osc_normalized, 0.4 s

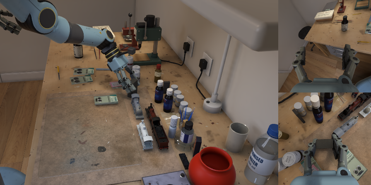R 516 -415 50, 5 -64 -76, -100 -9 0, 44. L 473 247 192, 85 -18 -50, -38 -86 -34, 104. Camera -246 -893 599, 72 43 -54, 54 -84 5

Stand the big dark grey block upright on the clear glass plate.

[-0.010, 0.060, 0.299, 0.000, 0.000, 0.000, 0.34, 0.000, 0.000, 0.000, 0.000, 0.000, 0.000, -1.00]
